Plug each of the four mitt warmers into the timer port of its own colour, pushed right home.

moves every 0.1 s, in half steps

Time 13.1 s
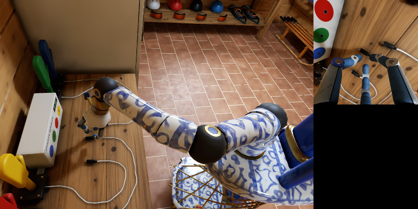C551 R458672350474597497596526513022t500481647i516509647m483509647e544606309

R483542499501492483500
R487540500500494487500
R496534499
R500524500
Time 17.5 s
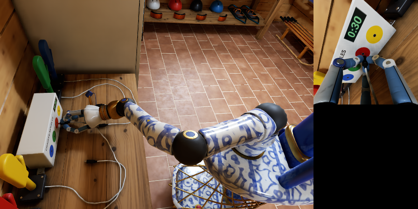C551 R430673359406530482529595506008t500486645i509505644m490506645e538622314

R490502501496498526500t500517490i483489488m518487487
R490502501497498518500t500519489i480487486m520486485
R491500499t500521488i479487485m522485483
R489500497t500521487i478486483m523484482
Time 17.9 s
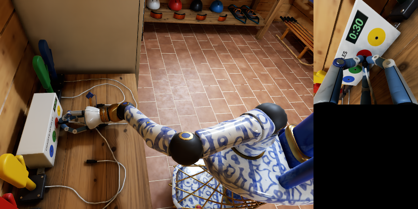C551 R428673359403517481517598504008t500486645i508505644m490506645e537627316

R484500495
R481500493i479486484
R479498492
R476500491
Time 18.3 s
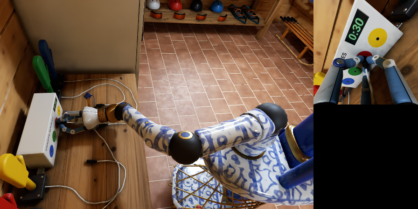C551 R426673359403517481517598504007t500487644i508506644m491507645e537628316

R478498490t500520489i477486482m524485481
R476498491
R476498489
hold
hold
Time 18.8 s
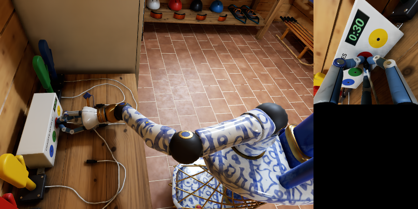C551 R426673359403517482517599504007t500488644i508507644m492509645e536628317

R487500493t500513493i482488488m518486487
R496500499t500505498i493495497m507495497
R498498501t500499500i499500500m499500500
R500498500t500499500i501500500
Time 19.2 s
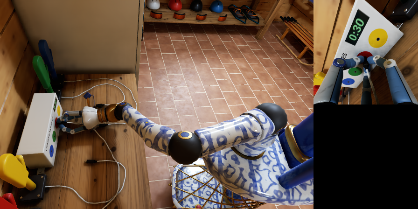C551 R426673359403517481517599504010t500487644i509508645m491510646e536627317

Rt500498499i501501499m499500499
R502498499i501501499m499500499
R509496501t500495500i505502500m494502500
R518490503499500498500t500493502i508503501m491502501
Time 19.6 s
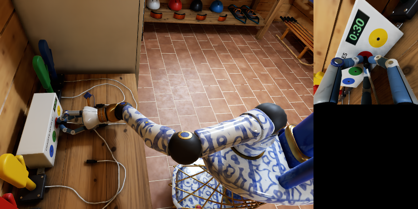C551 R427673359403517481517599504015t500484644i511510644m488511645e536627316

R525482505501500491500i508502502
R528472504505498482500t500496502m495500501
R530462503506496473500
R532456507507498468500t500500501i499499501m501499501
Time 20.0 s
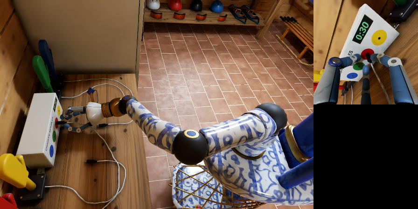C551 R432668360406529480528596507028t500478646i519512646m481512646e538619313

R536458508508498466500i499499500m501499500
R540460508510498463500t500504499i494496498m505497498
R543466510510496463500t500501500i500499500m500499500
R545474509508496464500t500503499i496498499m504498499
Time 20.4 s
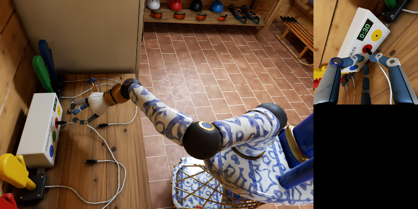C551 R441660361417552482550585513022t500480646i516509646m483510645e542605312

R550484512508498464500t500500501i501500501m499500501
R552490511508498464500t500501500i498499500m502499500e510474499
R550496512508496464500t500505499i494497498m505497498e506488498
R549502510509496462500t500500501i501501500m500500501
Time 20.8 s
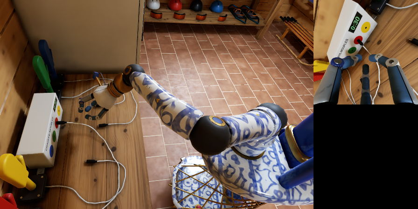C551 R452658364433572484570569519019t500482646i514508646m485509646e544599311

R549508510510496463500t500499501i502501501
R549514508508496464500
R547520508508498464500t500499500i502501501
R541524510508498464500
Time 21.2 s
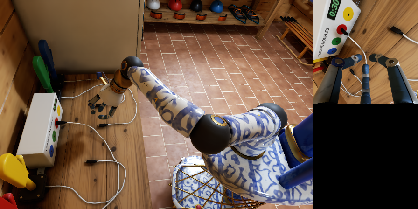C551 R463662366454588488584548524021t500481647i516509646m484509647e544599312

R532528509509498468500
R523530505507498475500
R515528502503498484500
R509524501
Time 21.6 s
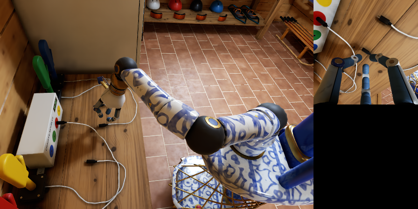C551 R469668368470595492591531527022t500481647i516510647m484509647e542603313

R503514501
hold
R500500500
hold
R499500498
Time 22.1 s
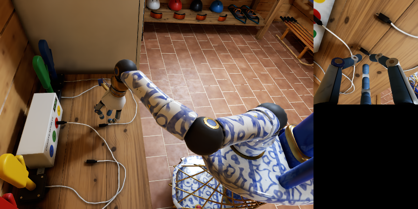C551 R469670368471595491591530527022t500481647i516510647m484509647e542603313

R493506498501500497500
R488516495502500493500
R481530493504502486500
R479540494505502482500
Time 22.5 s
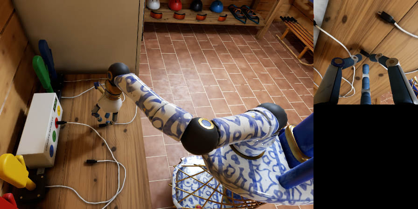C551 R467674367478597494593523527022t500481647i516510647m484509647e540607314

R486542496e483538514
R493536498501502496500
R499524498
R500516500
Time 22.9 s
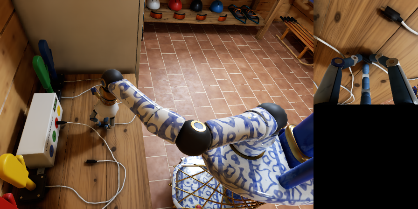C551 R465680366481598495595519526021t500481646i516510647m484509647e538612316

R497512499501500502500
R495510497499500504500
R494510495498498507500
R493508498497498509500t500497502
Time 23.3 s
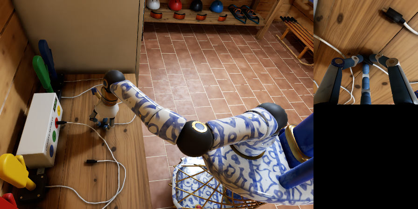C551 R464681366477597494593524527020t500484645i516510647m484509647e539612316

R495508497495500512500
R497506499495500512500t500499502i498498500m503498500
R499506498496500514500t500498501i496497500m505497500
R499504498497500516500i496497500
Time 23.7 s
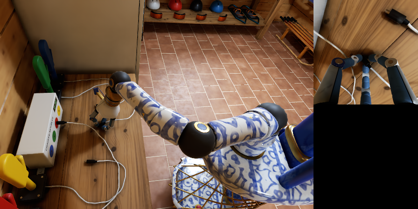C551 R463681366467594491590534525017t500481647i514508647m487508647e540611314

R502504499497500516500t500499500i495498500m504498500
R502502499495500516500t500504499i497499498m504498498
R500502500495500516500t500509497i493497496m507497496
R500500500497500516500i493496495m508496495
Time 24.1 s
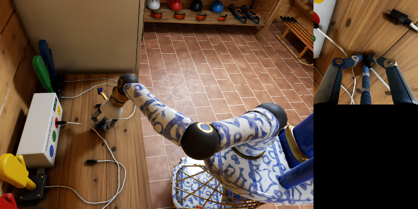C551 R463682365456589488586546524013t500483646i512507646m489506646e541609312

Rt500509497i491495495m509495495
R500500500499500504500t500508496i490494494m510494494
Rt500509496i489494495m511493494
Ri488494494m512493493
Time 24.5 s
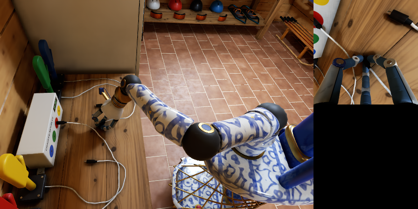C551 R463681365453587487584549524011t500485646i511506645m490506646e542608311

R500498500t500510495i487493493m513492492
R500490500t500511495i486493492m514492492
R499478498499500503500t500512494i486492491m515492491
R498458492497502511500t500512494i485492491m516491490e513480488
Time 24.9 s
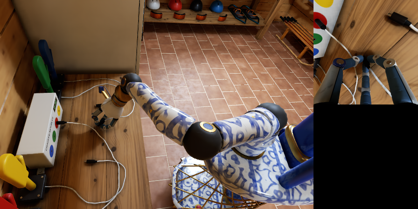C551 R463678365452587487583550523010t500485646i511506645m490506646e542607311

R493440483495502523500t500513494i484491490m517491490e521472479
R482434462494504529500t500514493i483491489m518490488
R470436444492506534500i482490489m519490488
R461456430492506534500t500515492i481490488m520489487
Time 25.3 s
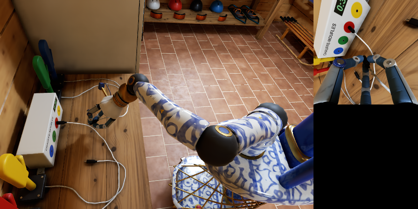C551 R457665356434573485571568518009t500486646i511506645m490506645e548600305

R453474423492504536500t500516491i480489486m520489486
R449496417492504536500i479489486m521488485e526528454
R447514418490506537500t500517490i478489485m522488484e519550454
R446532427492506536500t500518490i477488484m523487484
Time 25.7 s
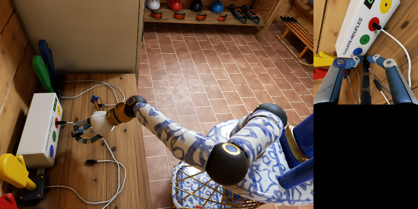C551 R446664339417553483552585511009t500486645i510506645m491506645e553605296

R447544437494504535500t500518489i476488483m524487482
R455546456496504526500
R464540472497502518500t500520489i475487482m525486481
R474526485497502509500
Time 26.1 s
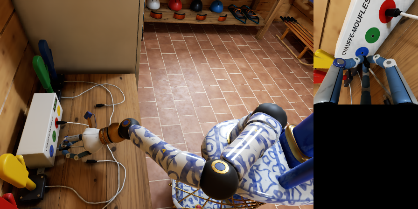C551 R438672331409539484539592507009t500486645i510506645m491506645e553619292

R483516493t500519489i475486481m526485480
hold
hold
hold
R493500498
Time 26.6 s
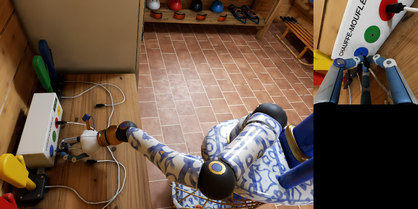C551 R435674330409538484537593506008t500486645i510506645m491506645e552621292

R486500494502504499500
R486500496
R489500497
R489500499
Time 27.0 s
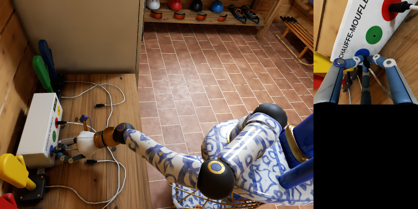C551 R433674329409538486538592506008t500486645i510506645m491506645e552621293

R486502496
R482502495
R479502494
R479504492
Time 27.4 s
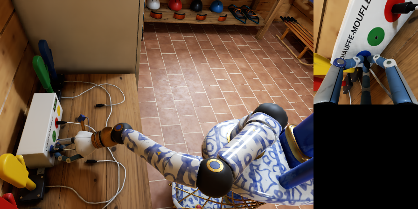C551 R431673329408538486537593506008t500487645i510506645m491507645e551622294

R481504491
R479504492
R479504492
hold
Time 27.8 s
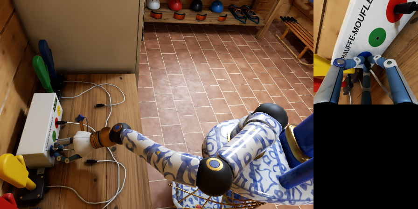C551 R430673328408538487537593506008t500489643i510508645m492508645e551622294

R481506491
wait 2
R488504495499498498500t500508496i486491492m513490492
R496500499t500499500i499500500m501500500
R498500501i501500500m499500500
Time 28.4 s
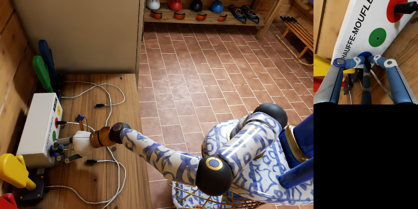C551 R430673328409539486538592506009t500489643i511509646m491509646e551621294

R500498500t500499500i501500500m499500500
Rt500498500i501500499m499500499
R503498501t500497500i501501499m499501499
R511496501t500491502i506502500m492503500
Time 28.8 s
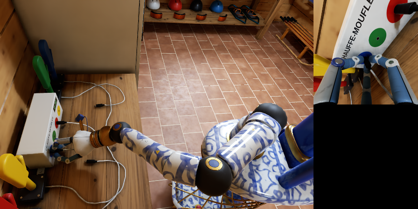C551 R430673329409539486538592506015t500486643i513510645m489511646e551620294

R520492502500502500500t500489503i507502500m490502500
R525484505496508495500t500493503i506501501m492501501
R525478505495514489500m496500501
R526470502492520482500
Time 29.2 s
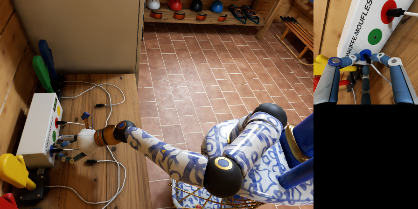C551 R436669330410543491543590501030t500477646i519511646m480512646e554615292

R528466502491524478500t500501501i499499501m501499501
R528466504491526478500t500501500i499499500m501499500
R531468505492528475500t500504499i494497498m506496498
R535472504492528473500t500501500i499500500m501499500
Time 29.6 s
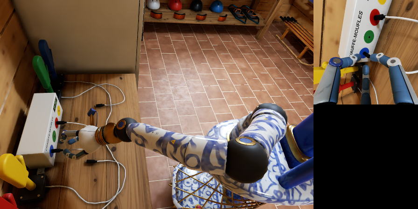C551 R442663331418557504556582485024t500479646i517510646m483510646e559595295

R537474503492526475500t500503499i496498499m504497498e519388567
R535480504493524479500t500501501i500500501m500500501e516412564
R528482502493520483500t500502499i498499499m502499499e516452531
R526486504493518485500t500504499i495497498m506497498e519500479
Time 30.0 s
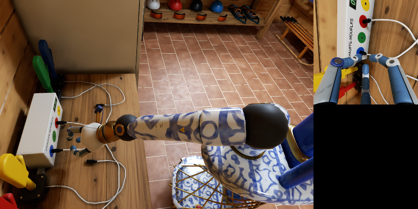C551 R449658331427568513562573471021t500481646i515509646m484509646e563577306

R536494508492522482500t500500501i501500501m500500501e523536440
R542496506493526477500t500499501e521546435
R544498507492530475500
R542502508490530476500
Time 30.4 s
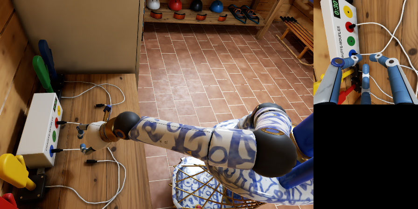C551 R458658333442579521566560455021t500481647i516509647m484509647e567584295

R542506508490528476500
R542508506490528476500
R542512506493528477500
R540514506493528477500
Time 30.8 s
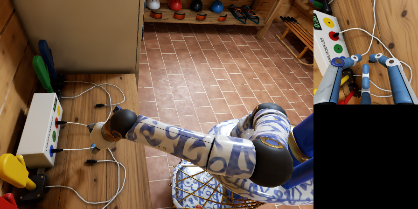C551 R467660334460588525564546439021t500481647i516509647m484509647e567589291

R538520507490526476500
R533524506490526476500
R525526505492524480500
R518526503493518485500
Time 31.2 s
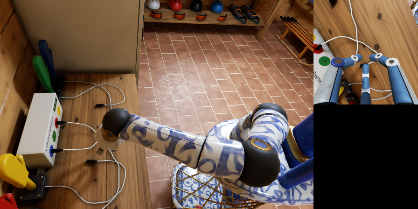C551 R474665335479594525557533425022t500481647i516509647m484509647e563593292

R511526503495510491500
R507522502
R503512501
hold
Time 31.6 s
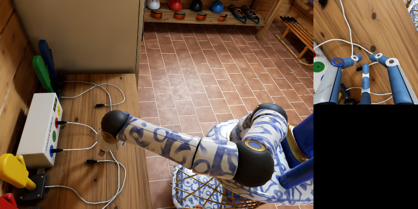C551 R475669336482595524556530423022t500481647i516509647m484509647e561595293

R500500500
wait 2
R500498500500496500500
R500496500500490500500
R499492498500484500500
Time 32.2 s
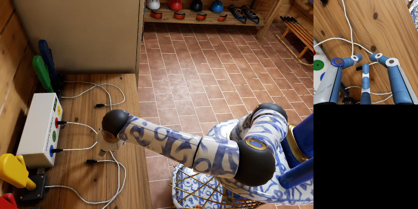C551 R475669336481595523560530426022t500481647i516509647m484509647e562594293

R498490494500478500500
R496490493500470500500
R493490492500466500500
R491492490500464500500
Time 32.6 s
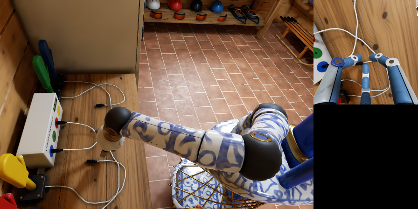C551 R474667334477595520572530438022t500481647i516509647m484509647e563590294

R490494488500462500500
R490496488500462500500
R489498487500464500500
R489500487500466500500
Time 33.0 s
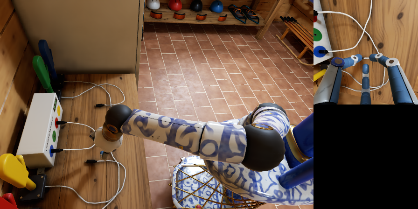C551 R471666331472595512588530463022t500481647i516509647m484509647e563585298

R490500488500464500500
R490502488498464501500
R488502489499464503500
R488504489500464500500
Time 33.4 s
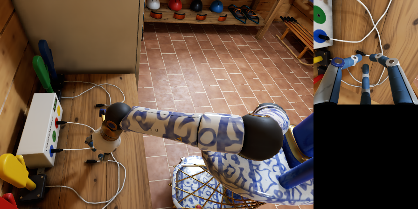C551 R469667328470595504594531487022t500481647i516509647m484509647e562582302

R490504488500466500500
R493504492500468500500
R494506494500474500500
R494512494
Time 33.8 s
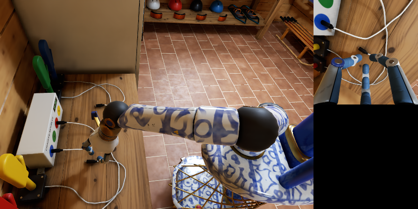C551 R467668326470595498595530507022t500481647i516509647m484509647e560580306

R493516492498496501500
R496510495
hold
hold
R500500500
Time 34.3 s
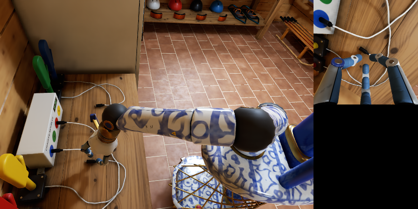C551 R466670325469595497595531508022t500481647i516509647m484509647e559581306

R493506498501500496500
R485514498501500491500
R476528497502498485500
R474538498501498483500
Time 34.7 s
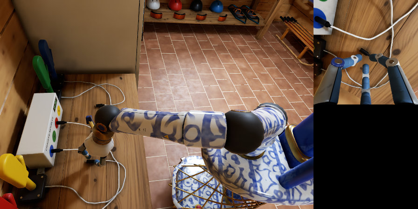C551 R464672325474596498596526508022t500481647i516509647m484509647e554587307

R481542500500500487500
R491536499
R497524499
R498516501
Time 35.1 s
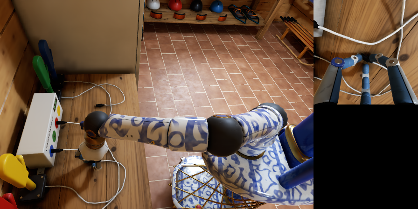C551 R461680324481598498598519508021t500482646i516509647m484509647e549594308

R496512501501500502500
R496512501501500504500
R494510500500500506500t500497502
R494510500499500511500
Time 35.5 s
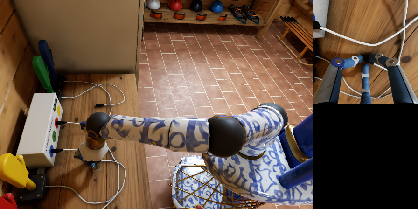C551 R460681324477597498597523509019t500484645i516509647m484509647e549593308

R496510499497500511500t500495503
R498508501500500513500i497498500m503498500
R500506500498500515500t500499501i495497500m505497500
R500504500499500517500t500501499
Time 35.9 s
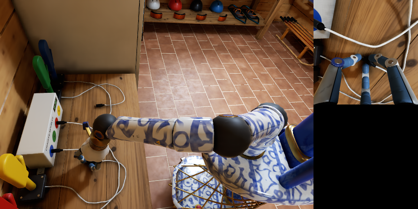C551 R459681324469595497595531508020t500479647i515508646m486508646e552590307

R500502500499500517500t500503499i500501500m501500500
R500504500499500517500t500506498i496499498m504499498
R500504500499500517500t500509497i491496495m509496495
R501502502499500517500t500511495i486493492m513494492
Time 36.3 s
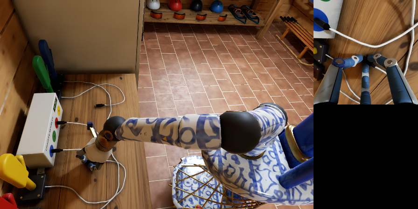C551 R459681324456590496590544508014t500484646i513506646m488506646e555586307

R501502502499500511500
Rt500507497i487494493m513494493
R500500500
Rt500499500i494500497m507499497
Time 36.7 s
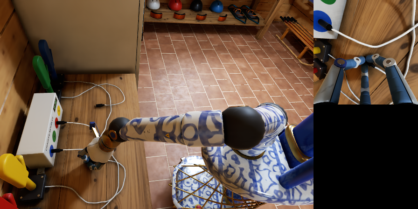C551 R459681324452588496587548508006t500490643i511503644m489503644e556584308

R498502501t500497501i496501499m504501499
R489502499
R480502498
R474502498
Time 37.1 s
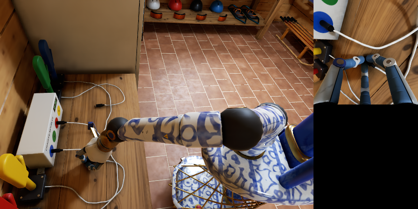C551 R457681324452588496587548508008t500488644i512503645m489503645e555585308

R475502500
R483502499t500497501i498503499m502503499
Rt500493502i504506501m496506501
Rt500490503i508508502m492508502
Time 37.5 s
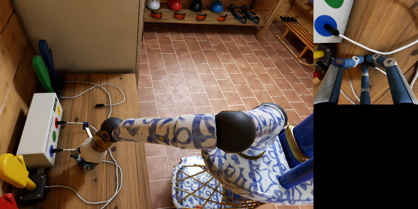C551 R453681324452588496587548508011t500485645i512504644m488504644e553588308

Rt500492502i508508502m491508502
Ri507505502
Ri506505502m494505502
Ri506505502m495505502
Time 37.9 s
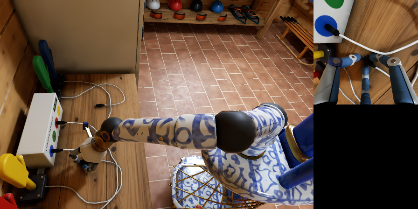C551 R453681324452588496587548508028t500477647i519510645m481510645e553588308

Rm495505502
Ri505505502m495505502
Ri505505502
R501502502i505505503m495505503
R501500502
R502492499i505505503m495505503
R504484499499500498500t500503500i500501501m500501501
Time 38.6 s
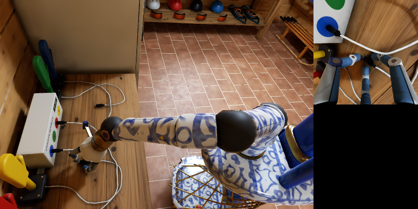C551 R453680324452588496587548508033t500477647i522513648m478513648e553587308

R506472500501500491500t500502499i496498498m504498498
R509460503503500482500t500505498i490494496m510494496
R518460503502500479500t500508497i487492494m513492494
R522464504502500479500t500499500i500499500m500499500
